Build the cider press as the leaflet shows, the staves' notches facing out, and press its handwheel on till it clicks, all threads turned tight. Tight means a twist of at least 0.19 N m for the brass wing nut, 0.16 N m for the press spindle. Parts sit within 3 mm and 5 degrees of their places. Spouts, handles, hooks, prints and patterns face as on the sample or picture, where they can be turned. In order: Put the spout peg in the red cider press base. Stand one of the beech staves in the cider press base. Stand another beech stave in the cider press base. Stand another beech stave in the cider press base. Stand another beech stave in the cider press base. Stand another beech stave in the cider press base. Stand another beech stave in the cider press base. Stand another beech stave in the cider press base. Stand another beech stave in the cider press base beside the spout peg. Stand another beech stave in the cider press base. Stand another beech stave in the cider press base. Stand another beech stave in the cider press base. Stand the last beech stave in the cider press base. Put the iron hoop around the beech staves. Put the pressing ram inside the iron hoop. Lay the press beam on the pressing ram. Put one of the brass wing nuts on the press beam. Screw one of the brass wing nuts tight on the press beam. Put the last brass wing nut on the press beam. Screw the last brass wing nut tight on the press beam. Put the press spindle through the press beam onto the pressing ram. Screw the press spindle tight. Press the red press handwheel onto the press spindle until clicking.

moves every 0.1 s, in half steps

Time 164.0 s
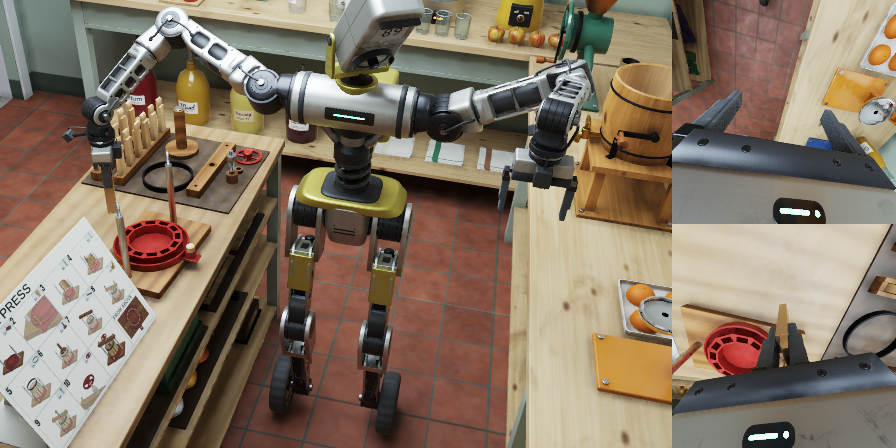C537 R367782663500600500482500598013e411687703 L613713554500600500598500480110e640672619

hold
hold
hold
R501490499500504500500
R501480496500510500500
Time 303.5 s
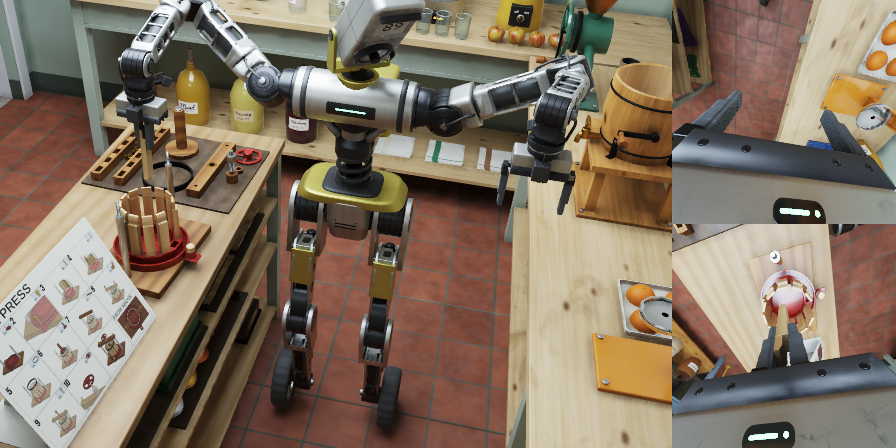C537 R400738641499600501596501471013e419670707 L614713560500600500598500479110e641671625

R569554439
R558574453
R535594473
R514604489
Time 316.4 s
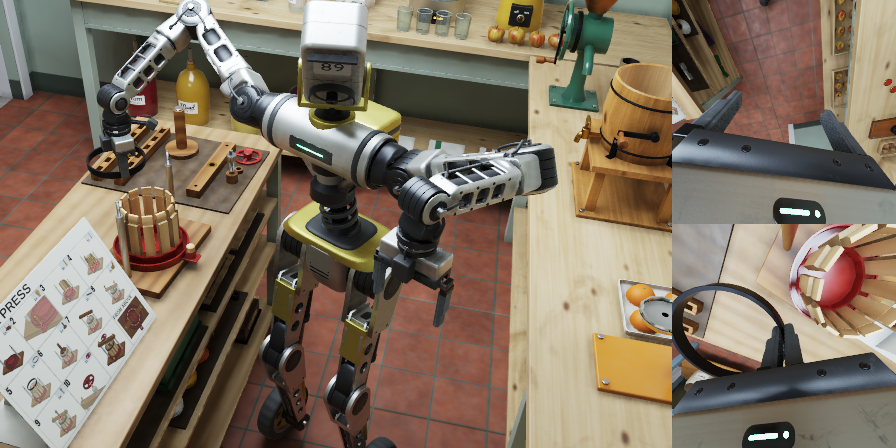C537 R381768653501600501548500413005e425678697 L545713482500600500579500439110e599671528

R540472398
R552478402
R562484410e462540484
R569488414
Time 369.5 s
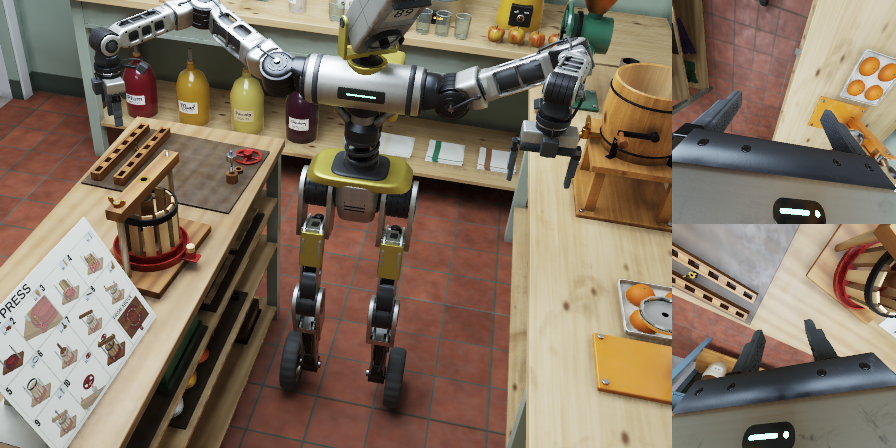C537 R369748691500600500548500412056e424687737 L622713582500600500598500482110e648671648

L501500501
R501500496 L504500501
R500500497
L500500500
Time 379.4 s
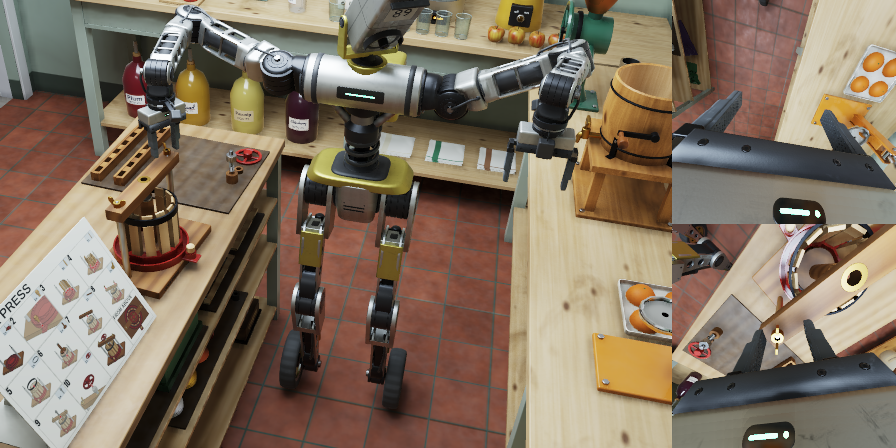C537 R408752656500600499433499426054e416695730 L621713582500600500598500480110e648671647

R480502458500496500500
R466502472500496500500
R456500493500496500500
R459500513500496500500e503504508
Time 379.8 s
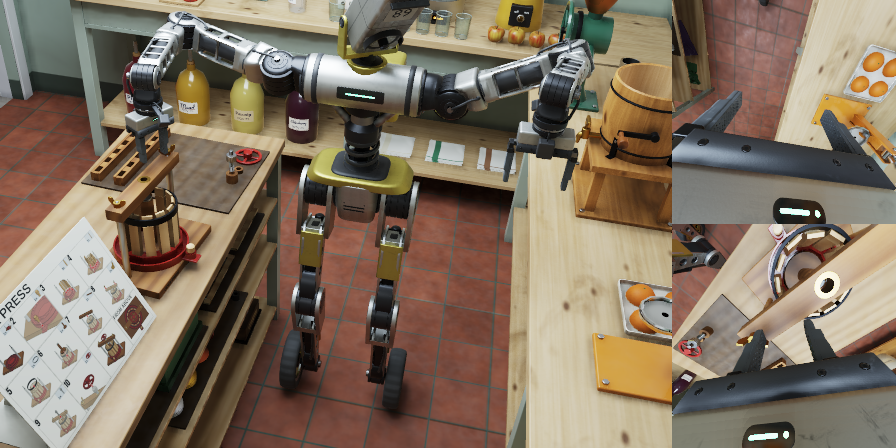C537 R401752652500600500435500424054e412697723 L621713581500600500598500480110e648671647

R473500533
R491500542500496500500
R517500540
R534502528500496500500
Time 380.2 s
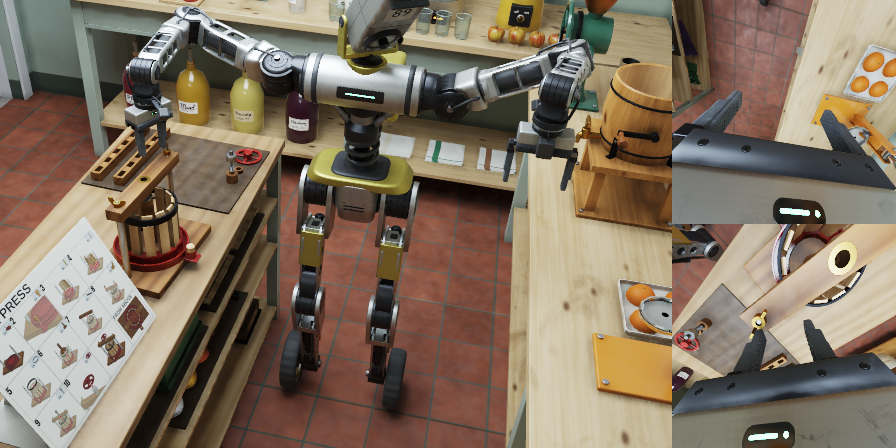C537 R400752659500600500436500423053e415695730 L621713581500600500598500480110e648671647

R542502509500496500500
R542500486500496500500
R530500465
R510500456500496500500
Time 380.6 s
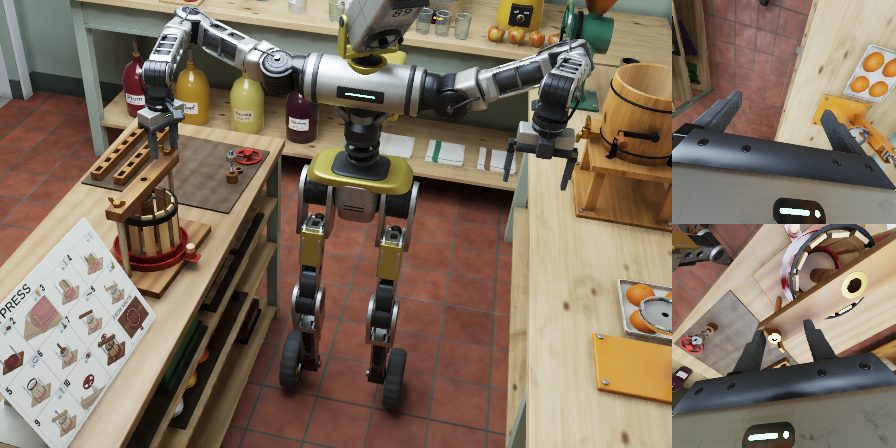C537 R408752656500600500439500421054e415695729 L621713582500600500598500480110e648671647

R486502460
R469500472500496500500
R459500490
R458500511500498500500
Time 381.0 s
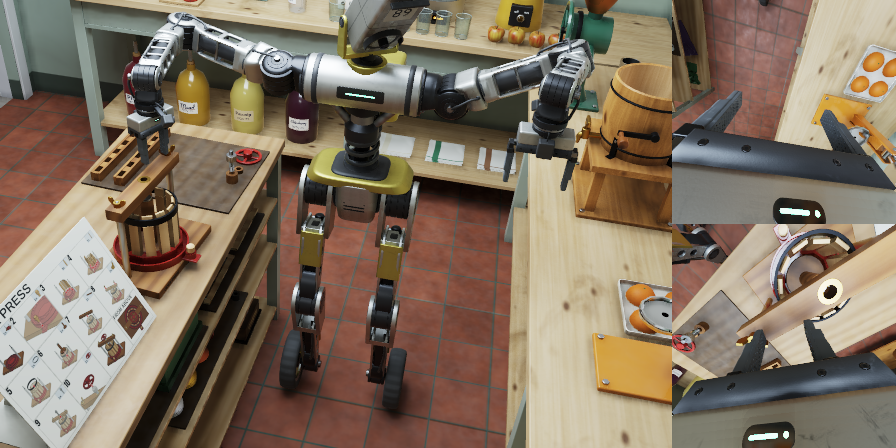C537 R401752652500600500441500420054e411697723 L621713581500600500598500480110e648671647

R472500531500496500500
R490502544e521494538
R516502541499496501500e525490540
R533500530e523490534
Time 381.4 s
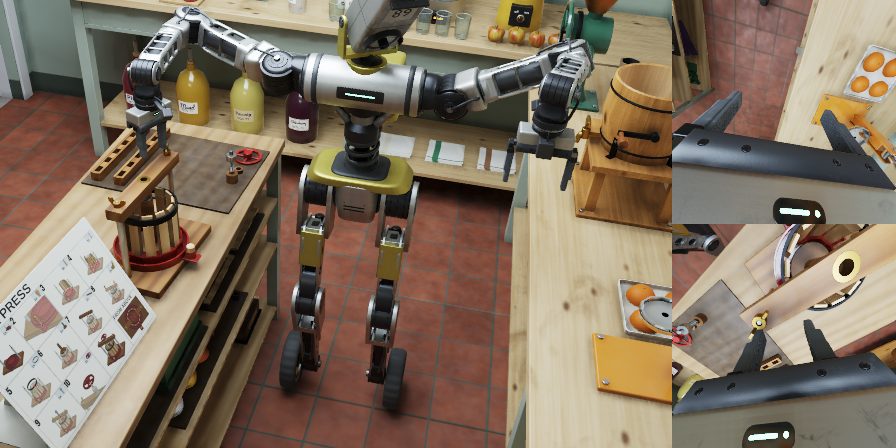C537 R401752659499600499443499418054e415695730 L621713581500600500598500480110e648671647

R544500510501496501500
R542500486501496499500
R528500466501496499500
R510500456500496500500
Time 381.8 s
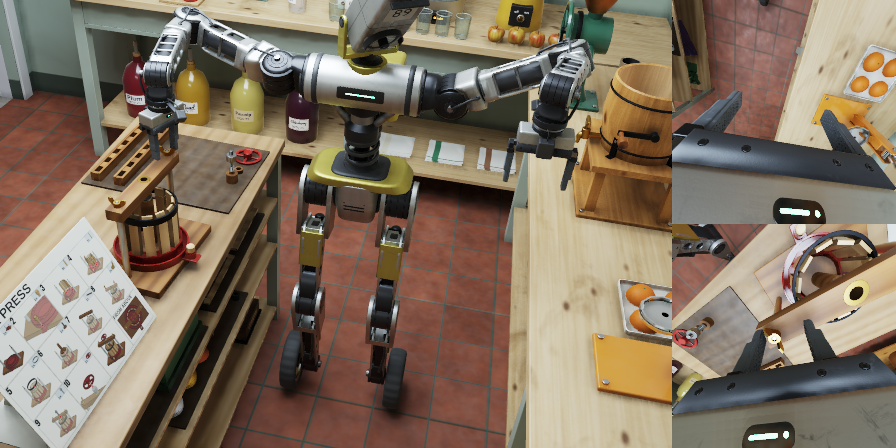C537 R408752656499600500445500416054e415695729 L621713581500600500598500480110e648671647

R487502459
R470502470500496500500
R459500490
R458500511500496500500
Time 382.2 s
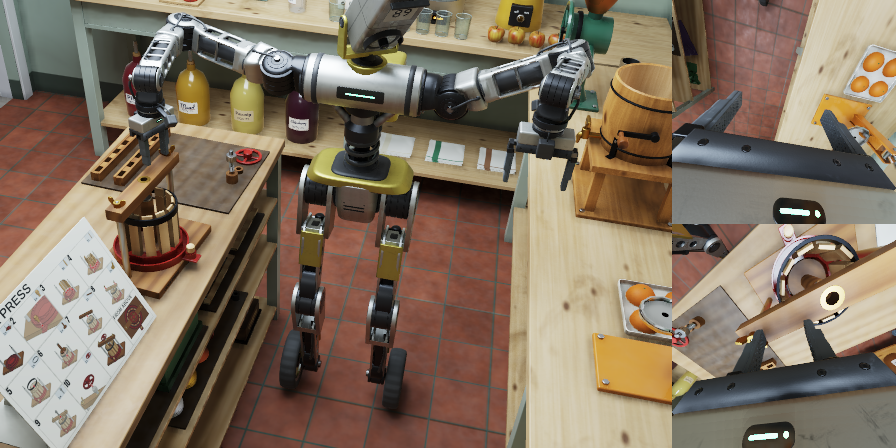C537 R402752651500600500447500415054e411698723 L621713581500600500598500480110e648671647

R472500531
R490500544500496500500
R513500541
R533500530500496500500
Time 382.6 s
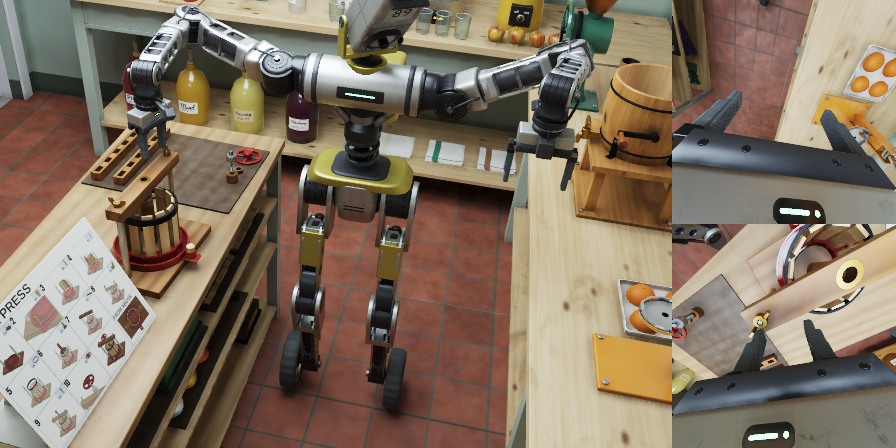C537 R401752659500600500449500414054e415695729 L621713581500600500598500480110e648671647

R544502510500496500500e510500516
R542500489500496500500e496510496
R530500467500496500500
R513500456
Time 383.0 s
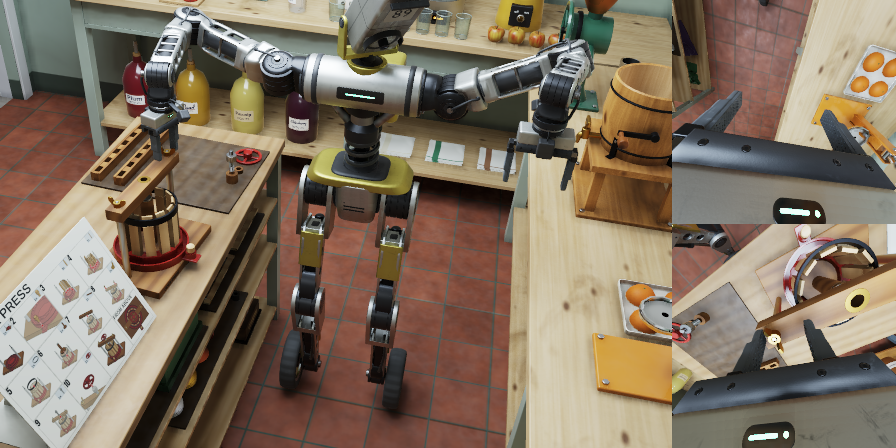C537 R409753656499600500452499412054e415696729 L621713582500600500598500480110e648671647

R489502458500498500500
R469502469500496500500
R458500489500496500500
R458500511500496500500
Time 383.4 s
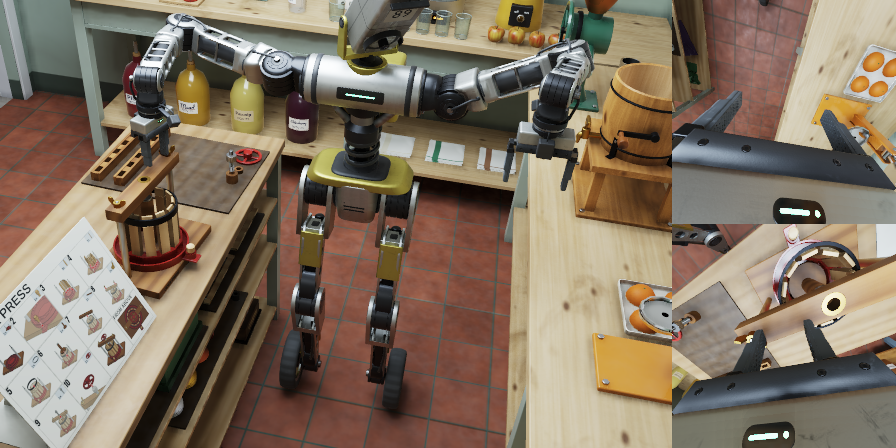C537 R402753651500600500454500411054e411698722 L621713581500600500598500480110e648671647

R472500531500496500500
R489500542500496500500
R513500541
R527500535500496500500
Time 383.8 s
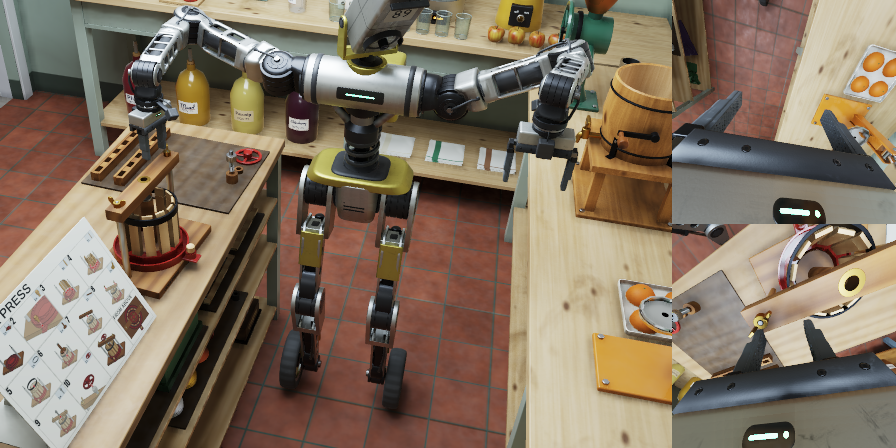C537 R402753659500600500456500410054e415695729 L621713581500600500598500480110e648671647

R517500528500496500500
R501502524500496500500
R514510511500496500500
R537516500500496500500
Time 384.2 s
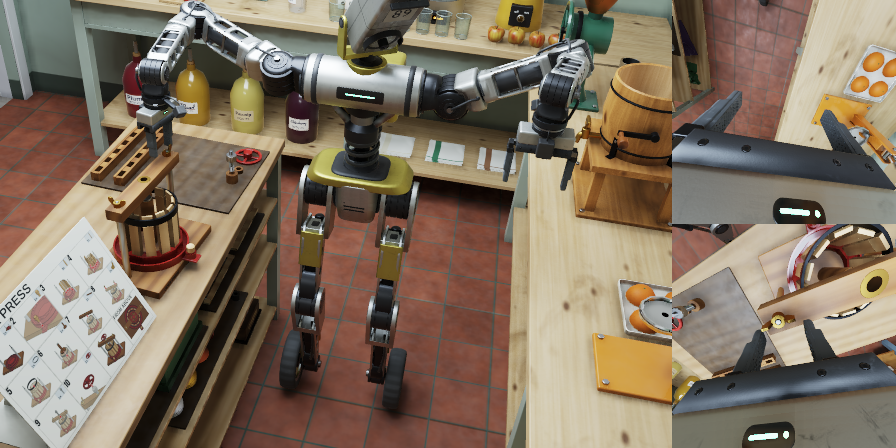C537 R405754663500600499459499409054e419693734 L620713582500600500598500480110e648671647

R531512497e500504503
Re499508501
hold
R500500500
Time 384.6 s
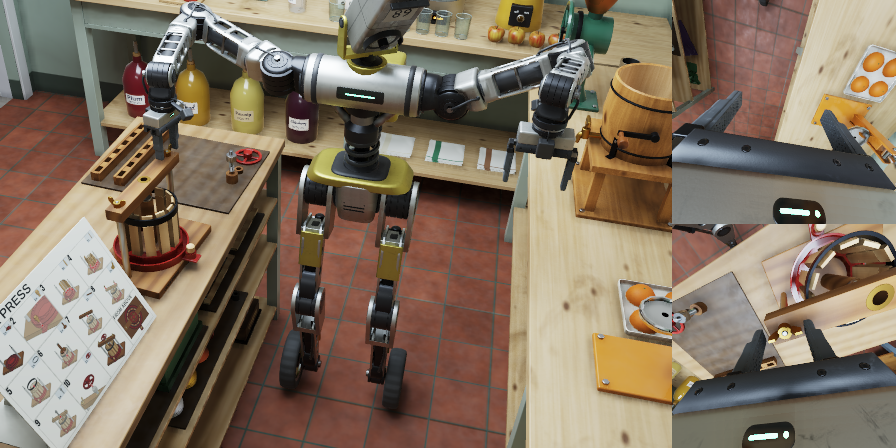C537 R408755662500600499459499409054e419694734 L621713582500600500598500480110e648671647

R500500500500500500460
R500500500500500500460
R501500501501500499490
R501500501501500499490
R501500501501506499490
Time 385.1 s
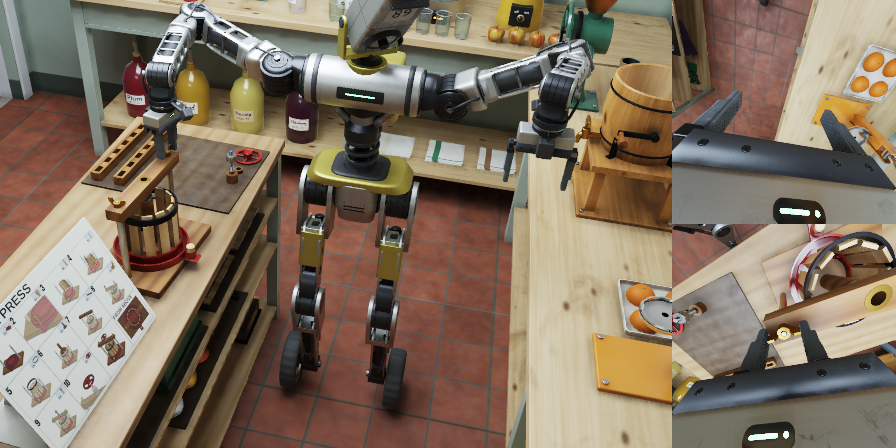C537 R408755662500600499459499409043e419694734 L621713581500600500598500480110e648671647

R500500503501536499500
R500500503501566499500
R500500503501582499500
R501500501501584499500
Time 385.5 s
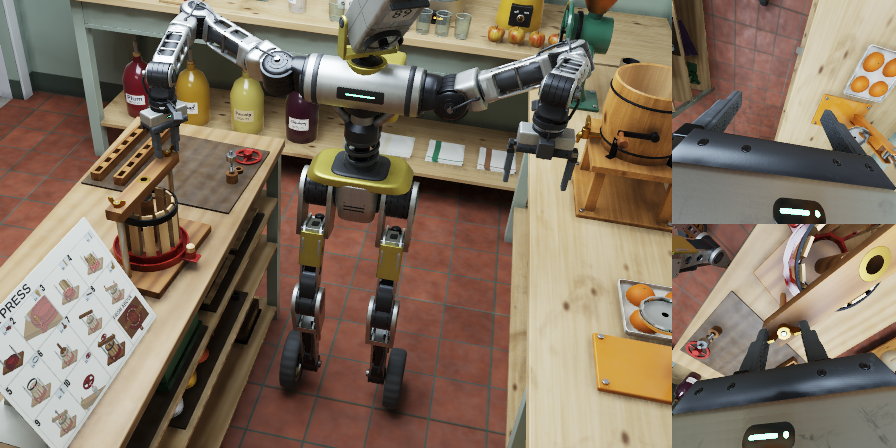C537 R408755662499600499427499432043e419693734 L621713581500600500598500480110e648671647

R501500501501574499500e499498499
R501500501501564499500
R500500503501558499500
R500500503501554499500
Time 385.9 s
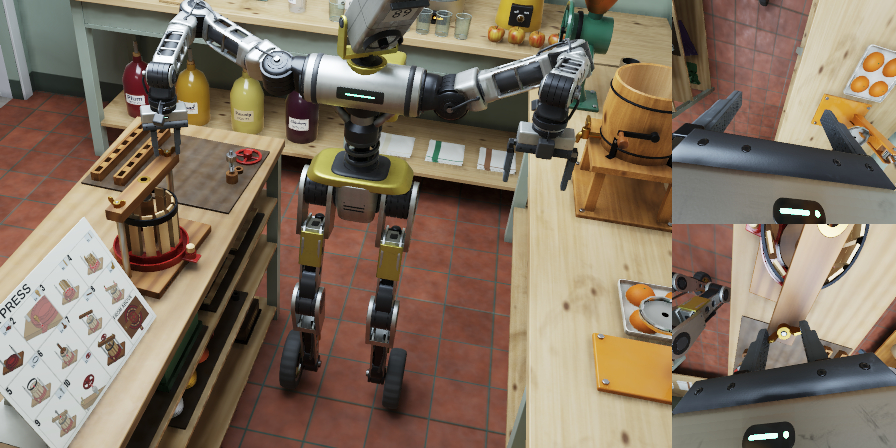C537 R408755662499600500404499470043e419692733 L621713581500600500598500480110e648671647

R500500503501534499500
hold
hold
R501500501501500499512
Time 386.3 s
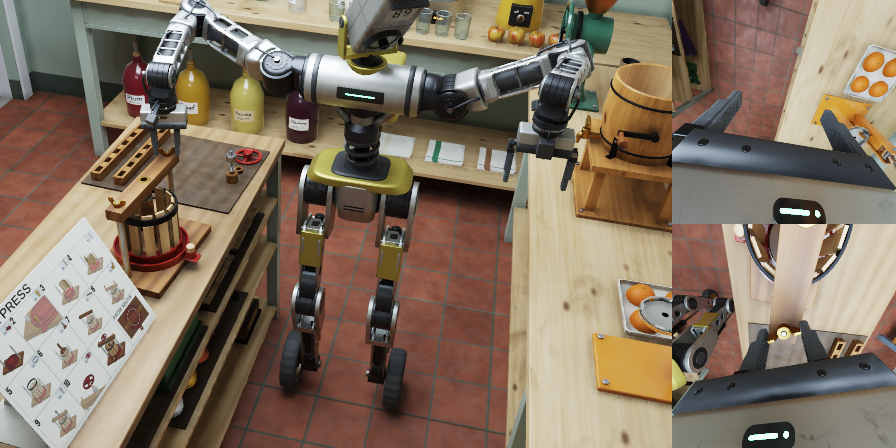C537 R408755662499600500400499490043e419691733 L621713581500600500598500480110e648671647

hold
hold
hold
R500500500500492500500
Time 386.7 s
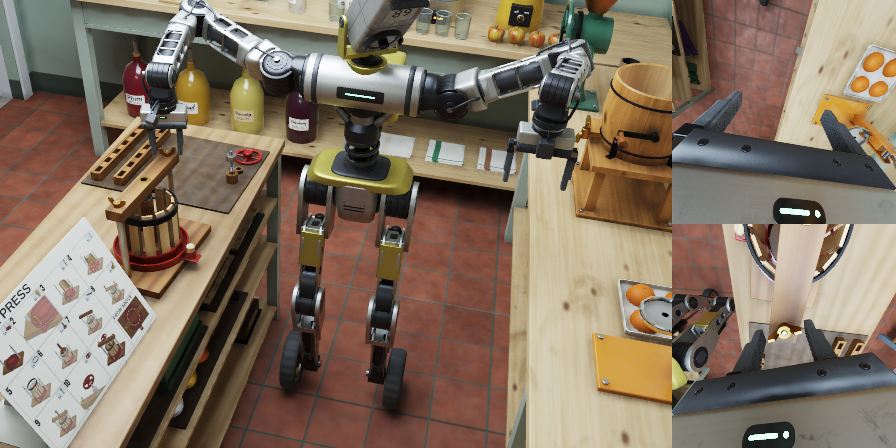C537 R408755662500600501400500490055e419691733 L621713581500600500598500480110e648671647

R500500500500454500500e499512504
R500500500500414500500
R499500499500394500500
R500500500500390500500
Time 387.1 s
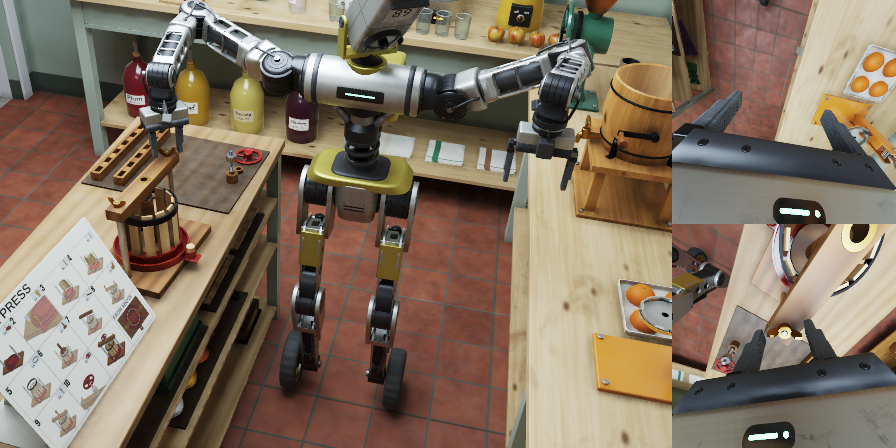C537 R408755662499600500419500442055e419693733 L621713582500600500598500480110e648671647

R500500500500390500500
R500500500500392500500e499512501
R500500500500392500500
R500500500500390500500
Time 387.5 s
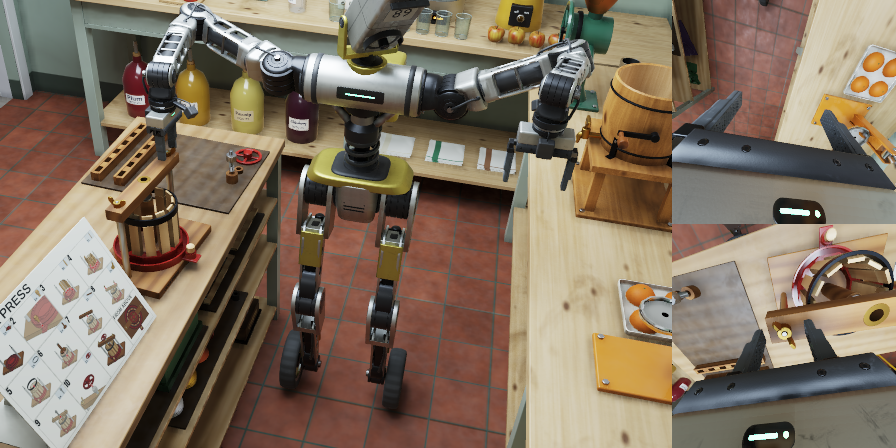C537 R408755662500600499486499401055e418694734 L621713582500600500598500480110e648671647

R500500500500390500500
R500500500500390500500e499510501
R500500500500390500500
R500500500500390500500
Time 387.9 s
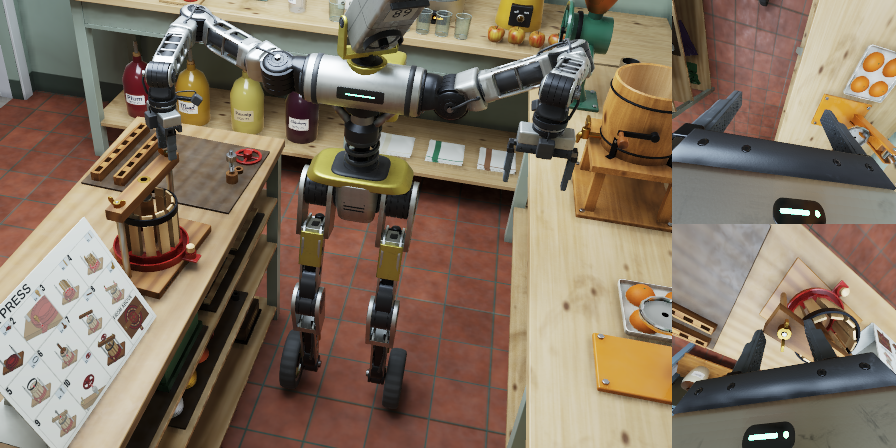C537 R408755662500600499563499422055e418696734 L621713581500600500598500480110e648671647

R500500500503392500500e496508499
R500500500501392501500
R500500500500390500500
R500500500500398500500e499508501
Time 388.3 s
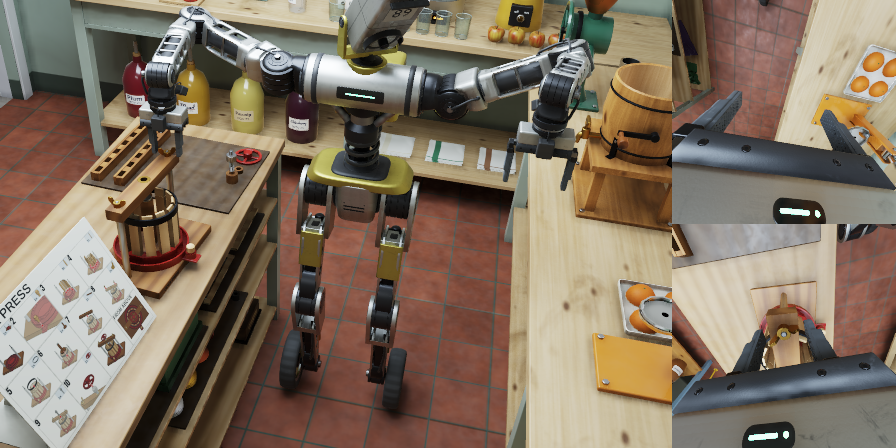C537 R408755662500600500600499492055e418697734 L621713581500600500598500480110e648671647

R500500500500436500500
R500500500500476500500
hold
R500500500500500500460
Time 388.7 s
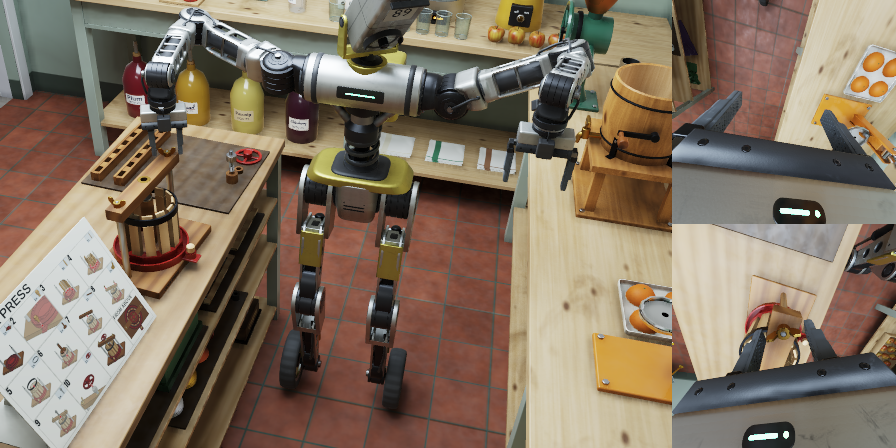C537 R408755662501600500598499521055e418698734 L621713581500600500598500480110e648671647

R500500500500500500460
R501500501500500500460
R501500501500500500490
R501500501500504500490
R501500501500520500490
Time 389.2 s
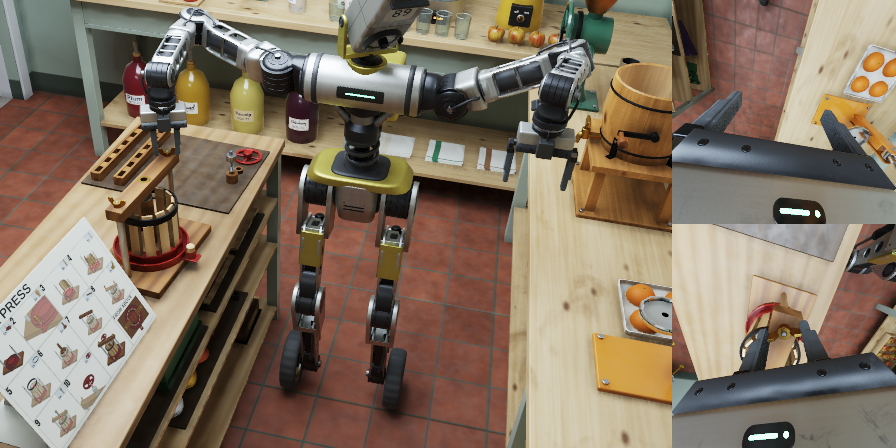C537 R408755662500600500598500520043e418698734 L621713581500600500598500480110e648671647

R501500501500538500500
R501500501500550500500
R501500501500556500500
R501500501500558500500
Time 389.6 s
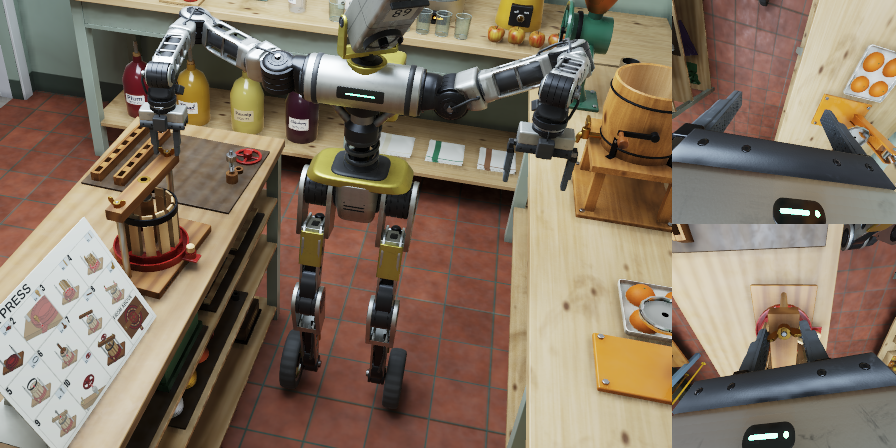C537 R408755662500600499600500493043e418697734 L621713581500600500598500480110e648671647

R501500501500556500500e500502497
R501500501500538500500
hold
hold
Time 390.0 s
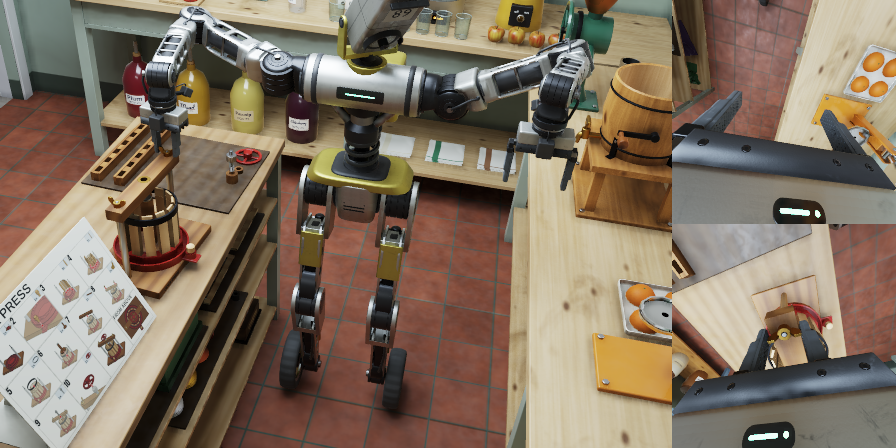C537 R408755662500600499594500465043e418697734 L621713582500600500598500480110e648671647

hold
R500500500500504500513
hold
hold
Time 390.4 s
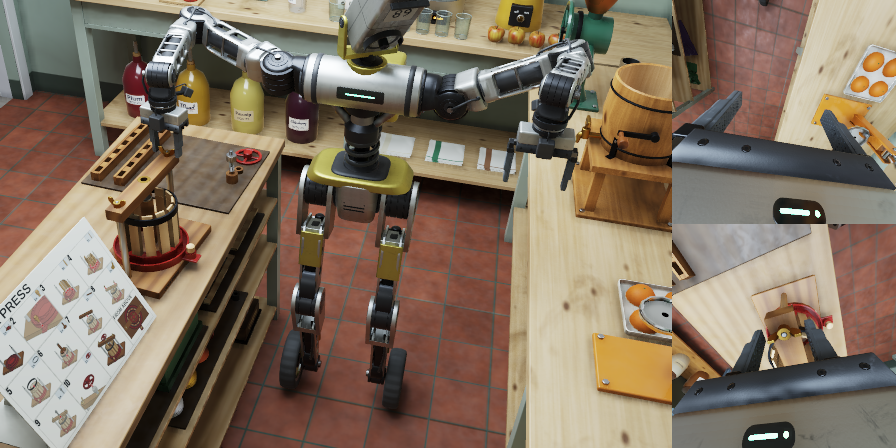C537 R408755662500600499593500464056e418697734 L621713581500600500598500480110e648671647

hold
R500492500
R500480500
R494462506500496500500
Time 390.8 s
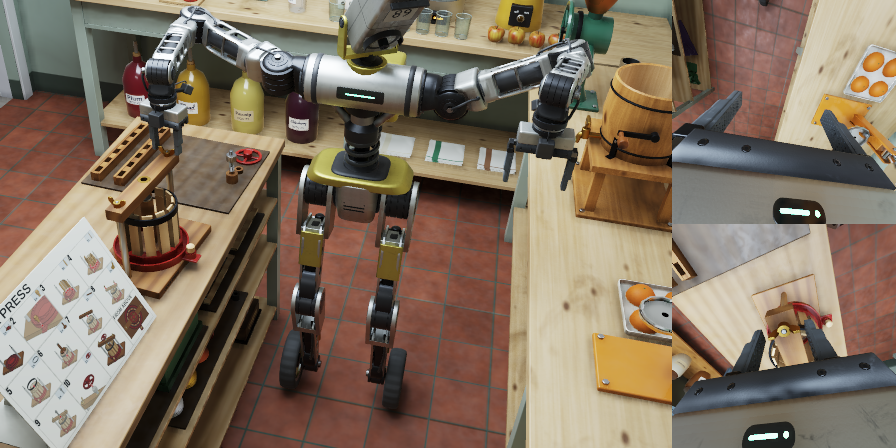C537 R408752662500600500593500463056e418697734 L621713581500600500598500480110e648671647

R484446518501484499500
R473446535501474499500
R462462549500470500500
R459478549500474500500
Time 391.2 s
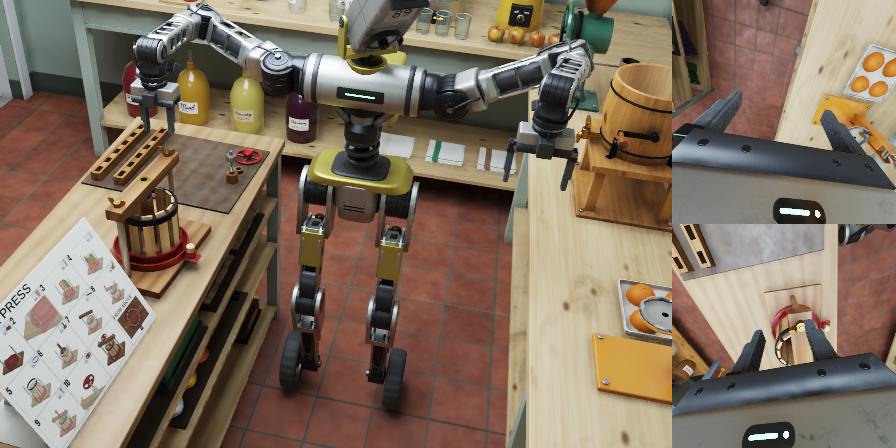C537 R403743669500600500598499478056e422696739 L621713581500600500598500480110e648671647

R467490538500480500500
R482498521500488500500
hold
R499500501
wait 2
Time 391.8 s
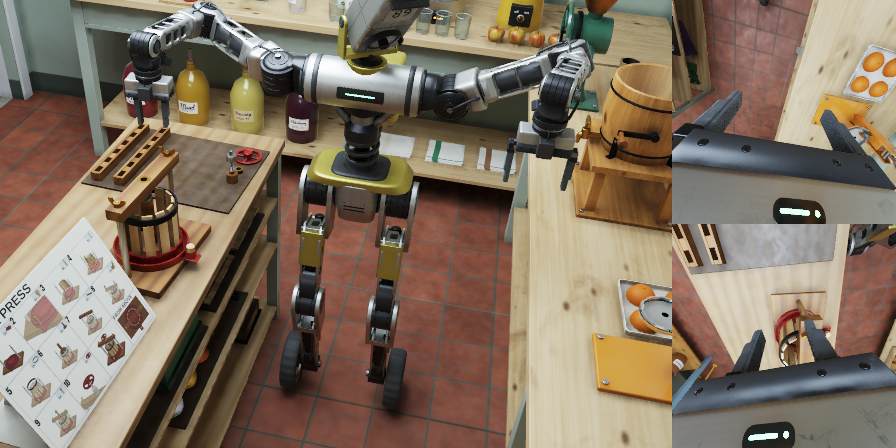C537 R398742675501600500599499488056e424696741 L621713581500600500598500480110e648671647

hold
hold
R501500499
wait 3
B502500500
B508500500
B517500499
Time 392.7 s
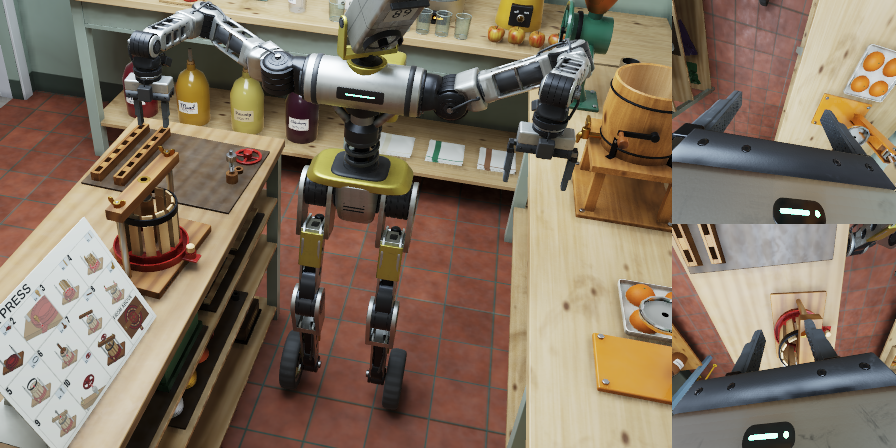C537 R398742674501600499599499488056e424696740 L620713581500600500598500480110e647671646

B527500499
B536500499
R500502497 B544500498
Re497510500 B551500497
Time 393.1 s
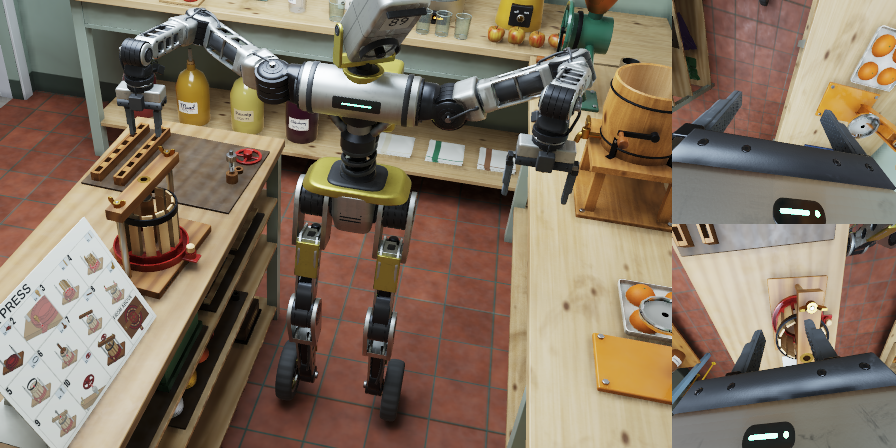C537 R395742660501600499599499488056e421696726 L617713566500600500598500480110e644671631

B557500497
B562500498
B566500498
B568500497
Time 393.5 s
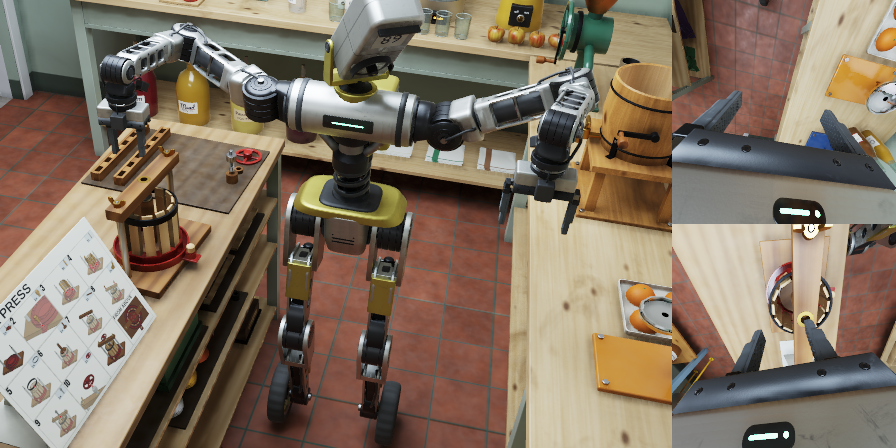C537 R390742635501600499599499487056e416697701 L611713539500600500598500479110e639671605

B569499497
B569499497
B569500497
B566500497
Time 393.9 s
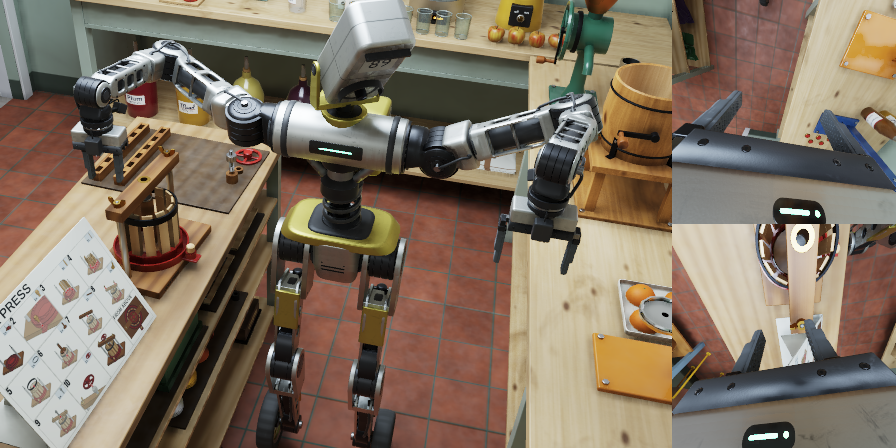C537 R383742607501600500599499486056e410697673 L603713509500600500598500478110e632671574

B562500497
B557500497
B552500498
B545500498
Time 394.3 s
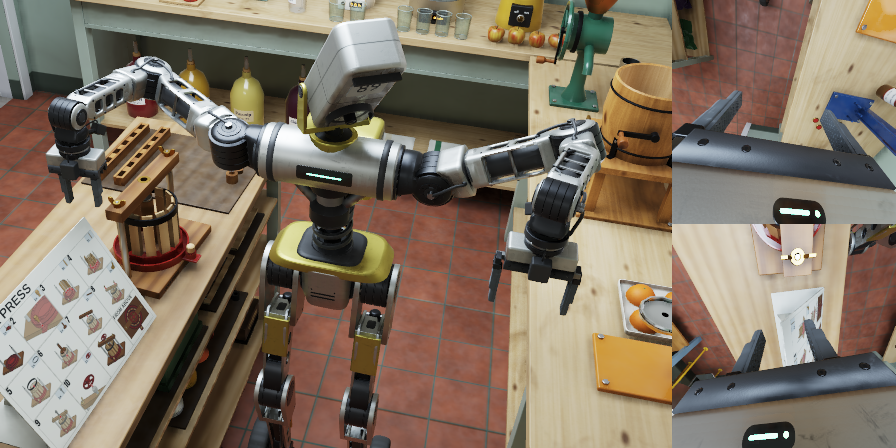C537 R377742583501600500599499485056e405697649 L597713484500600500597500478110e626671549

B537500499
B528500499
B519500499
B510500499
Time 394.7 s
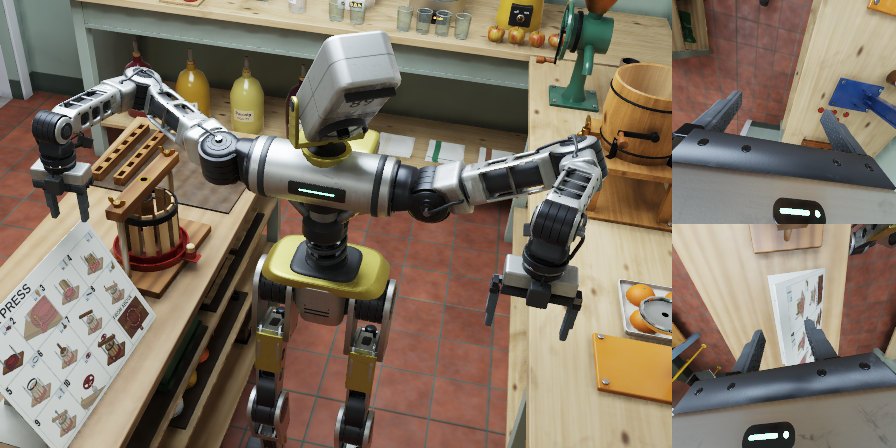C537 R374742571501600500599499485056e402697637 L593714471500600500597500477110e622671535

B503500497
B500500491
B500500480
L499500499 B500500468
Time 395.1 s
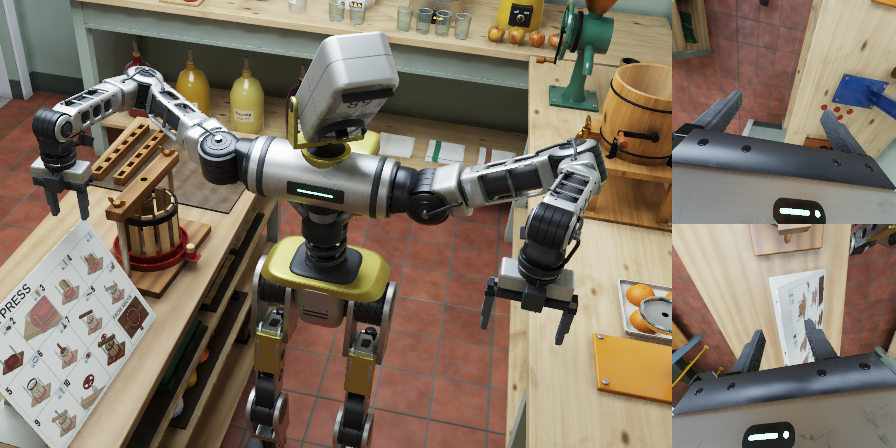C537 R374742574501600499598499482056e403697639 L590713468500600500597500474110e621671532

B500500458
R500500503 B500500449
B501500441
L499500499 B501500434
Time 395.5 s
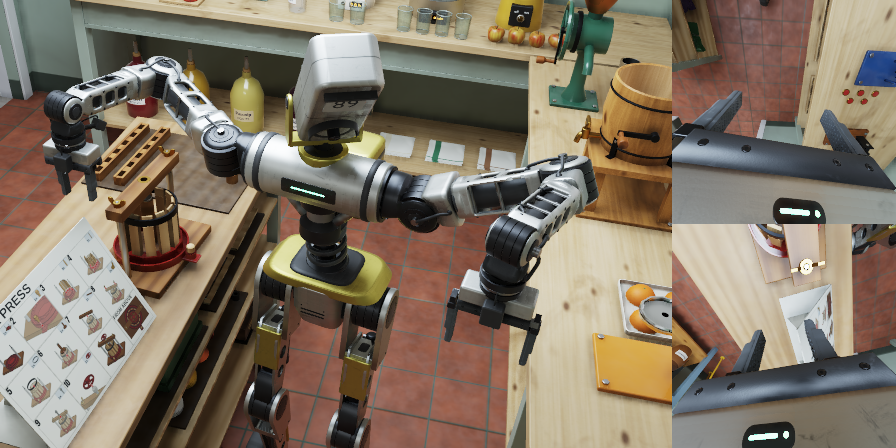C537 R374742595500600499595499468056e413697655 L572713457500600500592500460110e612671516

B500500428
R499500501 L497500500 B500500424
B500500422
B500500421
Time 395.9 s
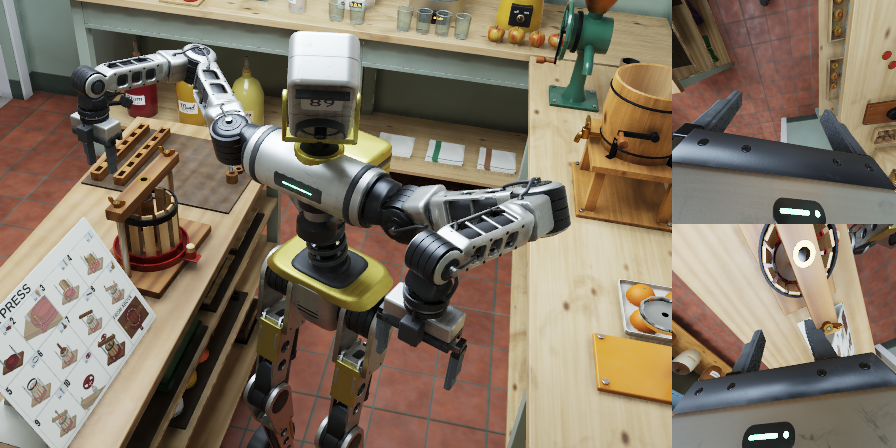C537 R378742622500600499586499450056e431697675 L546713448500600500582500443110e594671495

B500500420
B500500422
B500500426
B500500431
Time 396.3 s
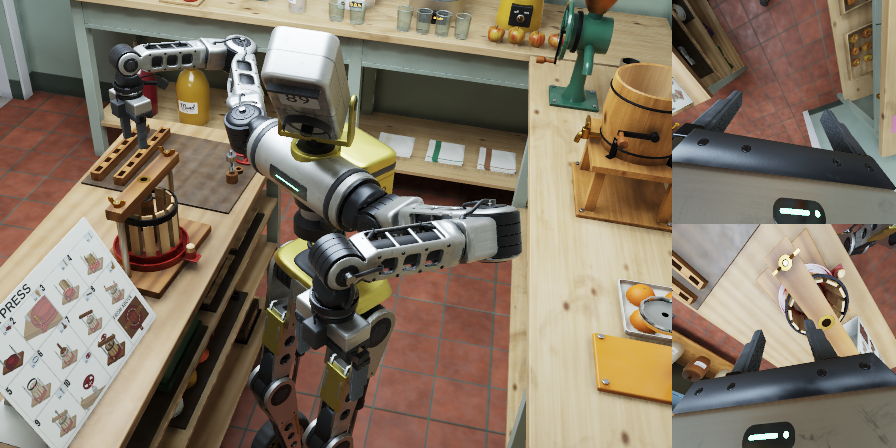C537 R391742652500600499572499431056e455697691 L512713443500600500567500425110e571671478

B500500437
B500500445
B500500454
L501500499 B500500464
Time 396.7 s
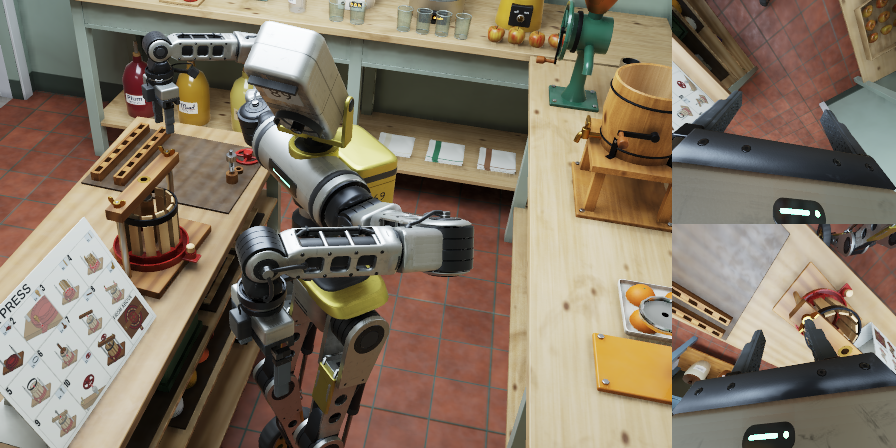C537 R407742674500600499557499418056e474697699 L485713446500600500551500414110e552671469

R500500497 B500500474
L503500500 B500500484
R497500497 L504500499
hold
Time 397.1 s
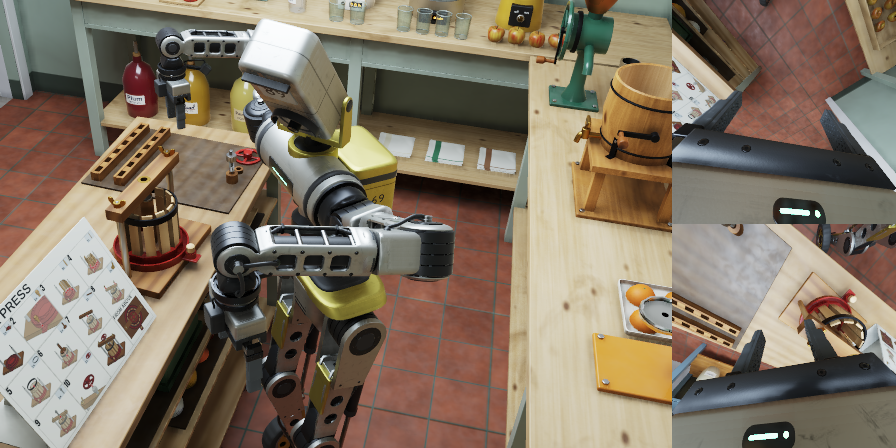C537 R412742679500600499553499415056e480697701 L478713447500600500546500411110e546671467

hold
hold
hold
R506504508500496500490
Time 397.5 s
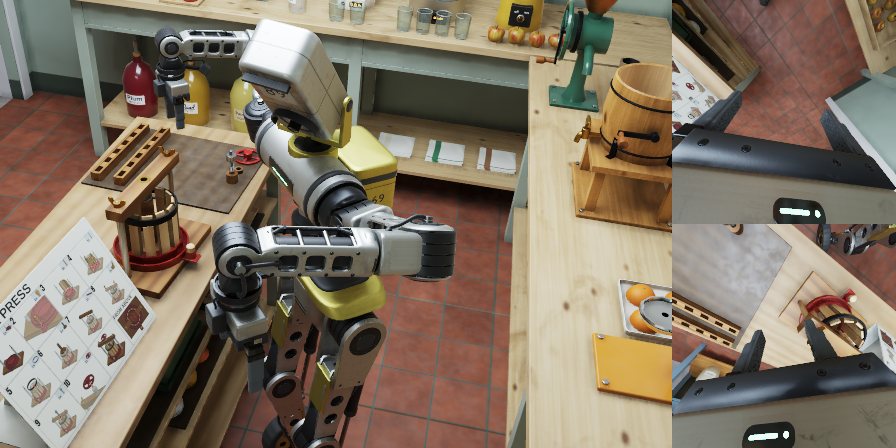C537 R411742679500600499553499415056e480697701 L478713447500600500546500411110e546671467

R514510520500490500500
R525518537500480500500
R534526551500472500500
R538532558500466500500
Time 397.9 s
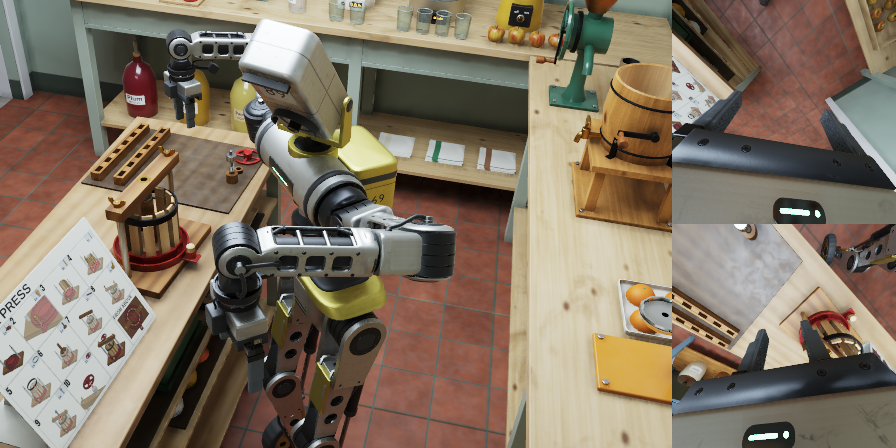C537 R416746686500600499564499423046e487698700 L478713447500600500546500411110e546671467

R540534559500462500500
R538534558500462500500
R537536557503462500500
R537536554501462501500e535516490
